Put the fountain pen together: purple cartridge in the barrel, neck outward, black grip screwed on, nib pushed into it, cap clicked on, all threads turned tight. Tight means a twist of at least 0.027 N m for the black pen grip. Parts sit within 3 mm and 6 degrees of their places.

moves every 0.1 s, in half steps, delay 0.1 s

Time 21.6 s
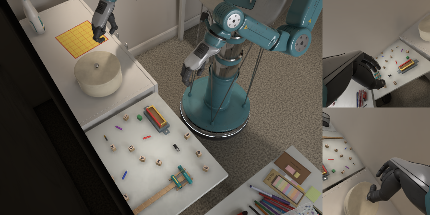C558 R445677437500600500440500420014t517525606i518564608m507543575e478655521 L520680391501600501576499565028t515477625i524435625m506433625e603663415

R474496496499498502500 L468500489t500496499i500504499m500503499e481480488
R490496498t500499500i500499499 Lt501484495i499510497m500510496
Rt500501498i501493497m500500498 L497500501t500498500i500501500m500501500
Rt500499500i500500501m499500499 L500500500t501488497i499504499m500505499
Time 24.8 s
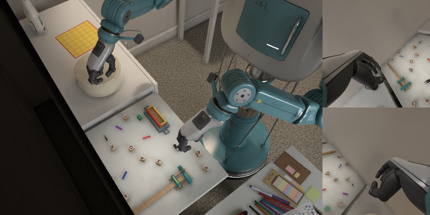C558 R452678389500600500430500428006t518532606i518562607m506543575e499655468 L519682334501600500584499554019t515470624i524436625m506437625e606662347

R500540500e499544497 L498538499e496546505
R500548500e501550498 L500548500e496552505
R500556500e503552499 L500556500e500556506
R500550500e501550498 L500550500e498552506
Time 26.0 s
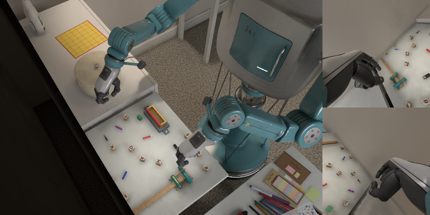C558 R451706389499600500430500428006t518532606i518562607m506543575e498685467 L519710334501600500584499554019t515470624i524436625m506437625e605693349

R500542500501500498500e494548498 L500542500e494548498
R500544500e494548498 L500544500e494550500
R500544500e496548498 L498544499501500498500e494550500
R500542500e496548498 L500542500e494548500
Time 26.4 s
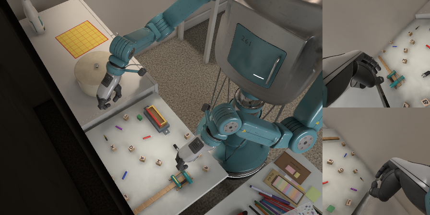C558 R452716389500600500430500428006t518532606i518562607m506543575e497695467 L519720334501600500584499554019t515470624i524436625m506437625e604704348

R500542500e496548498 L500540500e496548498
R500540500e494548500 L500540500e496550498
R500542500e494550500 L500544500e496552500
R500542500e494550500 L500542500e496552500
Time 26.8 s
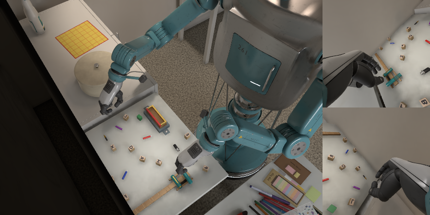C558 R452724389500600500430500428006t518532606i518562607m506543575e496706467 L519728334501600500584499554019t515470624i524436625m506437625e603714348

R500540500e494550498 L500540500e496552500
R502532501e493548497 L500532500499500502500e492550499
R500522500499500502500e493538497 L500522500e491542501
R500510500e494522498 Le493524501
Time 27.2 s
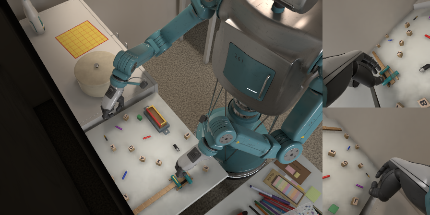C558 R452731389500600500430500428006t518532606i518562607m506543575e494715466 L519735334501600500584499554019t515470624i524436625m506437625e601724348

R500500500
hold
hold
R500504500
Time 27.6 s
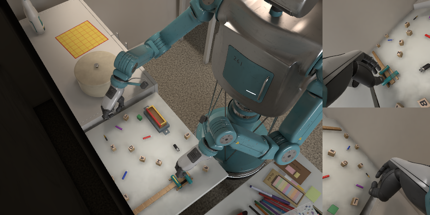C558 R452731389499600500430499428006t518532606i518562607m506543575e494716466 L519735334500600500584500554019t515470624i524436625m506437625e600725348

hold
hold
L499512502
L498524504e512502496
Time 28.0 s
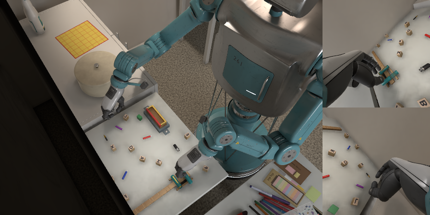C558 R452731389499600500430499428006t518532606i518562607m506543575e494716466 L519736334501600500584499553019t515470624i524436625m506437625e601725349

L500540506500498500500e522502489
L499550508e525502486
L499554508e523502486
L498548506e517504494
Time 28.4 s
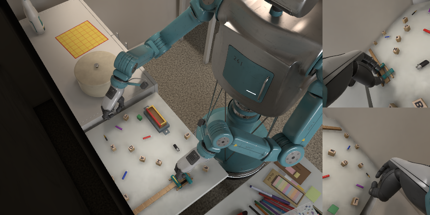C558 R452731389499600500430499428006t518532606i518562607m506543575e494716466 L518745336501600500584499554019t515470624i524436625m506437625e605726346

L498536504e512506503
L499524502
L500516500500498500500
L500512500
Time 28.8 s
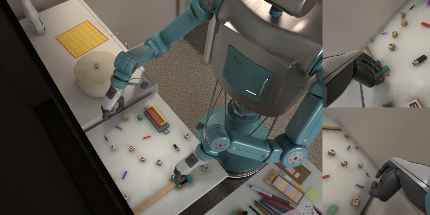C558 R452731389499600500430499428006t518532606i518562607m506543575e494716466 L518751336500600500584500555018t515470624i524436625m506437625e607727347

Lm501498501
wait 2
L504506502m500497502
L502504501m500496502
L502504501m500496502
Lm500496502
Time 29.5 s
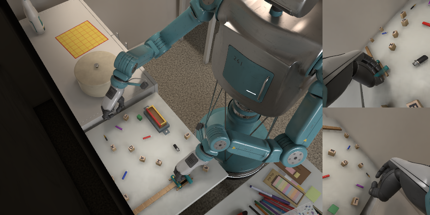C558 R452731389499600500430499428006t518532606i518562607m506543575e494716466 L518751336500600500584500555019t515470624i524436625m506437624e607727347

Lm501496503
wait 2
Lt500495500i500505500m500503501
Lm500504500
Lt500495500i500505500m500505500
Lt500499500i500503500m500505500
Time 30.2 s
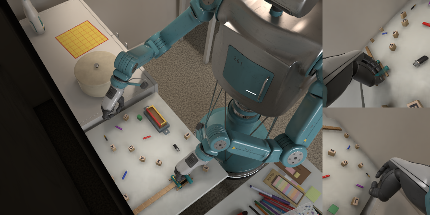C558 R452731389499600500430499428006t518532606i518562607m506543575e494716466 L518750336500600500583500555012t515467625i524440626m507439625e607727347

Lt501494498i500503499m500502499
Lt502482494i499509497m499506497
Lt503472488i498513494m499511494
Lt503470487i497515494m499513494
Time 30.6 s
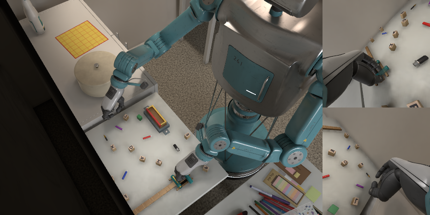C558 R452731389499600500430499428006t518532606i518562607m506543575e494716466 L518751336500600500584500555010t515465624i524441626m506441625e607727347

Li497515494m499514494
Lm499514493
Lt504471487
hold
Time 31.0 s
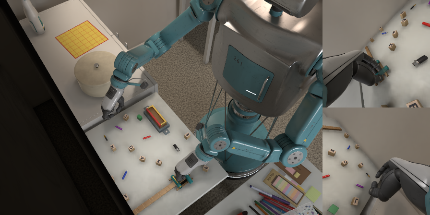C558 R452731389499600500430499428006t518532606i518562607m506543575e494716466 L518751336500600500584500555008t515464624i524441625m507441625e607727347

hold
Lt505472487
hold
hold
Lt505472487
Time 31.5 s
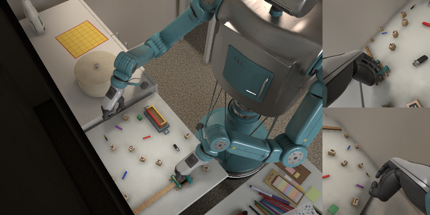C558 R452731389499600500430499428006t518532606i518562607m506543575e494716466 L518751336500600500583500555008t516464624i525441625m507441625e607727347

hold
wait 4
L501502503
L501498503
L501490503
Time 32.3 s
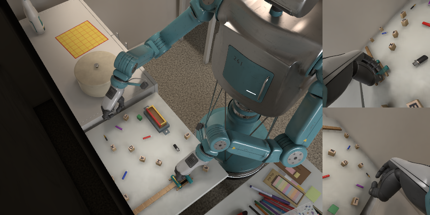C558 R452731389499600500430499428006t518532606i518562607m506543575e494716466 L518751336501600500583499555008t516464624i525441625m507441625e607727347

L500478500
L501464498500502500500
R500504500 L502454496502504501500
R500518500 L510442491507510505500
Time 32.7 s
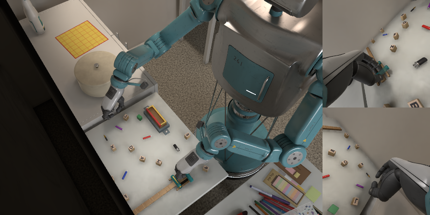C558 R452731389499600500430499428006t518532606i518562607m506543575e494716466 L518745336501600500584499554008t516464624i525441625m507441625e605725345

R500532500 L518434483514518508500
R501546498501498498500 L528432474520528510500
R501554498 L534434470521532513500
R501546498 L527448476519528512500
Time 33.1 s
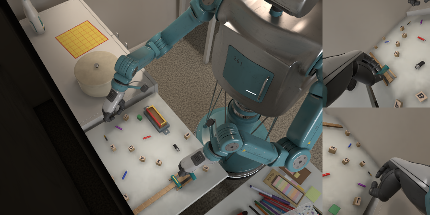C558 R452739389500600500431500428006t518532606i518562607m506543575e497719468 L522732333496599511591499541008t516464624i525441625m507441625e609722338

R501530498 L519466486513518510500
R501514498 L509484493507508505500
hold
hold
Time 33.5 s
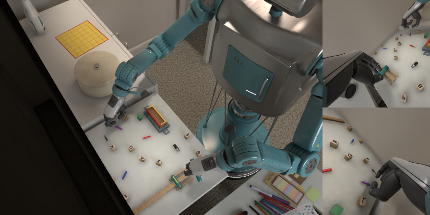C558 R452744389500600500431500428006t518532606i518562607m506543575e498720468 L526725330492598520595502530008t516464624i525441625m507441625e611720336

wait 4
L500502500
hold
hold
hold
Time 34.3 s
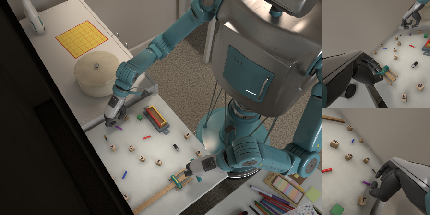C558 R452744389500600500431500428006t518532606i518562607m506543575e498720468 L526726330492598520595502530008t516464624i525441625m507441625e611720336

R502512496
R505526493
R508542490500502500500
R508550490
R506544490
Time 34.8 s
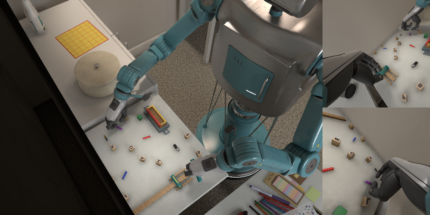C558 R453750387500600500430500428006t518532606i518562607m506543575e500722468 L526726330492598520595502530008t516464624i525441625m507441625e611720336

R504536495
R503524499
R500514500
R500506500
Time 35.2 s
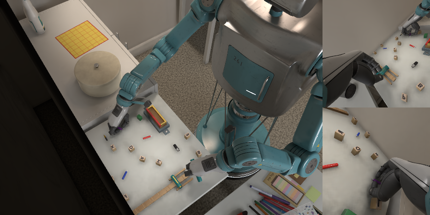C558 R454757386500600500430500428006t518532606i518562607m506543575e502723468 L526726330492598520595502530008t516464624i525441625m507441625e611720336

hold
R500502500i500501501
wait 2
Rt500505500i500496501
hold
Ri500495500
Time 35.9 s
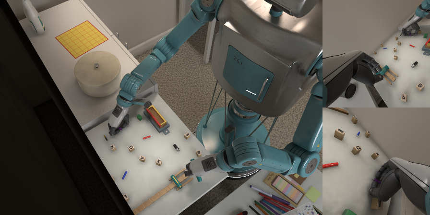C558 R454757386500600500430500428003t518534606i518560608m506543575e502723468 L526726330492598520595502530008t516464624i525441625m507441625e611720336

Ri501495500
Rt500501500i501495500
Rt500501500i501495500
Rt500498499i500500499
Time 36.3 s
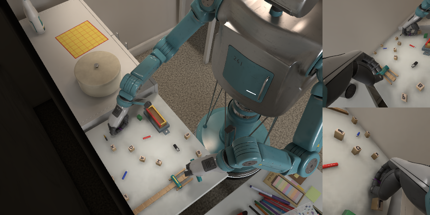C558 R454757386500600500430500428000t518537606i519555608m506543574e502723468 L526726330492598520595502530008t516464624i525441625m507441625e611720336

Rt500501498i500498498m500500497
hold
R500498500t500503499m500500497
R500492500i500497499m500500497
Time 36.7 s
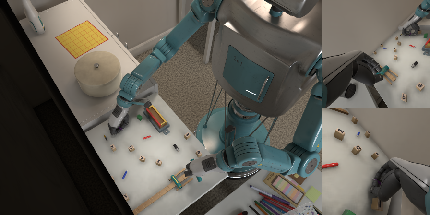C558 R454757386500600500430500428000t518536605i519555607m506543572e502723467 L526726330492598520595502530008t516464624i525441625m507441625e611720336

R500482500t501503499m500500497
R500470500m500500497
R500460500t501503499i501497499m500500497
R510454496497494497500m500500497
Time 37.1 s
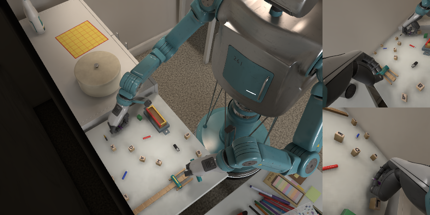C558 R454753386500600500430500428000t518537605i519554607m506543569e501722467 L526726330492598520595502530008t516464624i525441625m507441625e611720336

R531450489493486491500m500500497 L500500500500502500500
R551450480486474486500t500504499i500496498m500500497
R570454472482464480500 L500500500
R583458467479458477500
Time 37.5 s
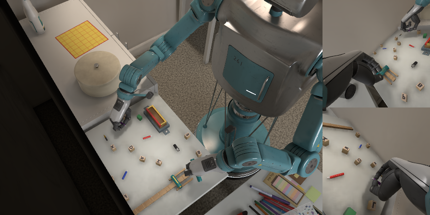C558 R462743383508599494440499420000t518537606i519554608m506543565e500721467 L526726330492598520596502529008t516464624i525441625m507441625e611720335

R588458464477456476500m500501498
R590458465478456474500 L497500501502502501500
R590460465478456474500
R588460464478456474500 L497500501504506502500
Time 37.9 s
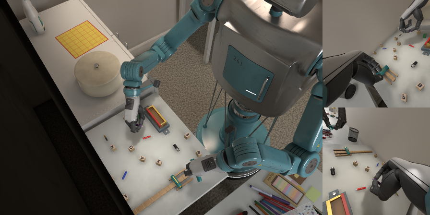C558 R481734375528595484468494406000t518537606i519554608m506544563e501722464 L525726330492598520596502529008t516464624i525441625m507441625e611720336

R585462465478456474500 L497500503509512506500
R583462465477458476500 L493500506516522509500
R581462466479458477500 L490502509523534513500
R578462467479458477500 L487502512526540515500
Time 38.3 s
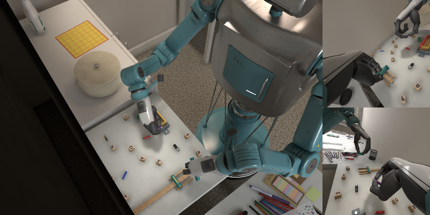C558 R500725368549585482496481402000t518537606i519554608m506544563e503722456 L524726332491595529598504517008t516464624i525441625m507441625e611720335

R578464467479460477500e511492453 L485502511528542516500
R578464467479460477500e497482460 L482502512530544516500
R578464467481460477500e485474464 L482502512529544518500
R576466466481460477500e486470460 L484502513529542518500
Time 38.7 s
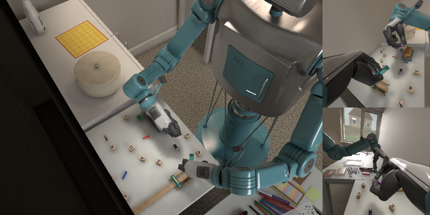C558 R517717361567573488521465409000t518537606i519554608m506544563e502718447 L521726335493586551598515488008t516464624i525441625m507441625e604717335

R574468467481462477500e498472452 L484502513528540516500
R563472474484470481500e511480451 L487502512523534513500e456464491
R544480481490478487500 L490502509513524510500e470468488
R525490491495488491500 L494502504507514505500e484480491
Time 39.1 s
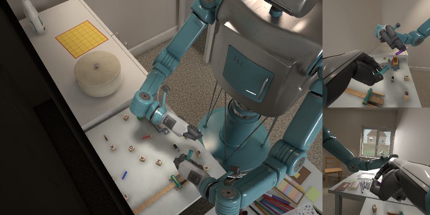C558 R531710355579562498536451421000t518537606i519554608m506544563e504714437 L518726338500574567589530467008t516464624i525441625m507441625e596711334

R510496496497496497500 L497502501504506502500
hold
hold
hold
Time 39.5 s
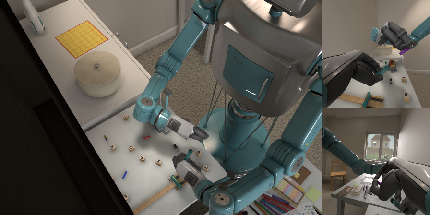C558 R534709354580560500538449423000t518537606i519554608m506544563e504714436 L518726339502572569587532464008t516464624i525441625m507441625e595710333

R493510497503500497500
R483520493507498494500 L500500500
R478526491510498491500
R477530488510498491500
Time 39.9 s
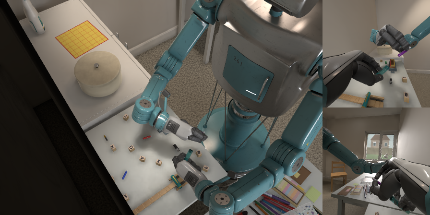C558 R532712353582557502537450422000t518537606i519554608m506544563e504713434 L518726339502573569588532464008t516464624i525441625m507441625e595710333

R479528487507498492500
R484520487
R487514488
R491512490
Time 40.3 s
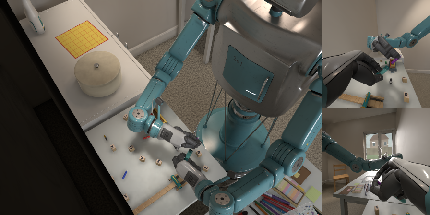C558 R528717351585553505536451420000t518537606i519554608m506544563e505710430 L518726339502573569588532464008t516464624i525441625m507441625e595710333

R495510491
R495508491
R493508491
R492510488i501495497m500501500
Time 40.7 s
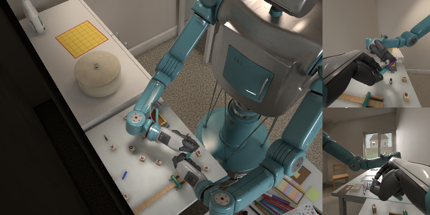C558 R526719349584553505536451420000t518537606i519554608m506544563e505707428 L518726339502573569588532464008t516464624i525441625m507441625e595710333

R492510488
R495508491
R497506497
hold
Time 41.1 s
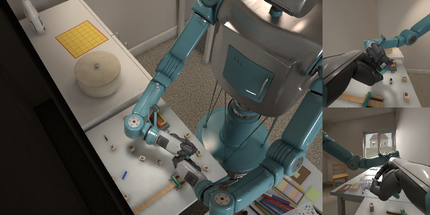C558 R525720347584553505536451420000t518537606i519554608m506545562e505705425 L518726339502573569588532464008t516464624i525441625m507441625e595710333

hold
R498500499
hold
R498502499t499506497i501493495m500500501
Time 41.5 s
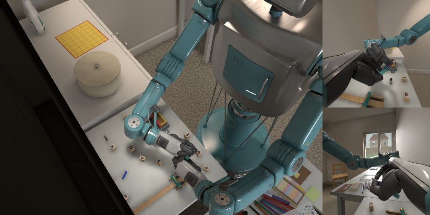C558 R525721347584553505536452420000t519537606i519554608m506545562e505705425 L518726338502573569588532464008t516464624i525441625m507441625e595710333

R497504497t499509496i502490494
hold
R495504496i502489493
hold
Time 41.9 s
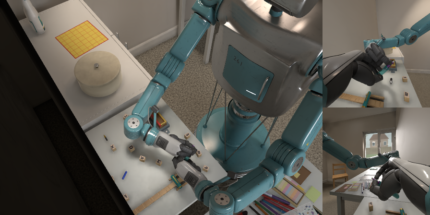C558 R525721347584554505536452420000t519537606i520554608m506545563e505704424 L518726338502573569588532464008t516464624i525441625m507441625e595710333

Rm500500499
hold
hold
Rt500505498i500495497
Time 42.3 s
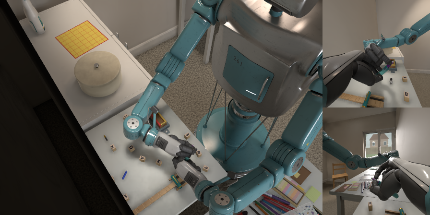C558 R524721346584554505536451420000t518537606i521553608m506545562e505704424 L518726338502573569588532464008t515464624i525441625m507441625e595710333

Rt500500499i500499500m500500501
Rt500499500i500501500
Rt500498500i500502500
Rt500498500i500503500
Rt500497500i500503500
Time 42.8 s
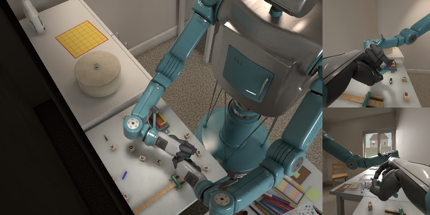C558 R524721346584554505536451420000t519536606i521555608m506545563e505704424 L518726339502572569588532464008t516464624i524441625m507441625e595710333

Rt499492500i499510500m500498503
Ri498509500m500500505
Rt499495501i498507500m500499509
Rt500499500i498503499
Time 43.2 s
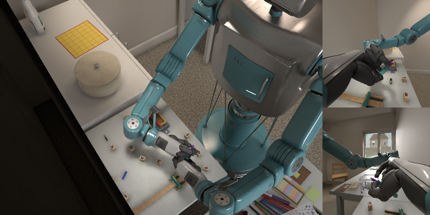C558 R524721346584554505536451420011t518529606i520564608m506544567e505704424 L518726339502572569588532464008t516464624i524441625m507441625e595710333

R498500499i498501500m500500507
R496496500m500501507
R492486503i499500500m500501507
R487474510
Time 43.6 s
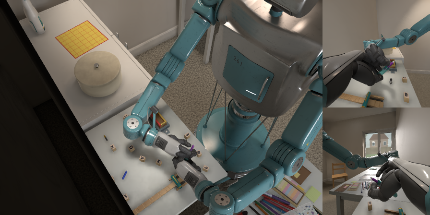C558 R524721346584554505536451420011t518528606i518566608m506544576e505703424 L518726338502572569588532464008t516464624i524441625m507441625e595710333

R486462518t499500500m500500503e478500521
R489454526m500500499
R494456526m500498497
R498466521m500499498
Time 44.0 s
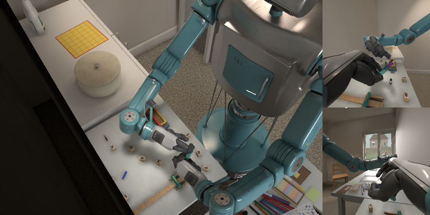C558 R521713351584554505536452420011t517529606i517566608m506544579e501705430 L518726339502572569588532464008t516464624i525441625m507441625e595710333

R499480513m500499498
R500492506m500500498
hold
hold
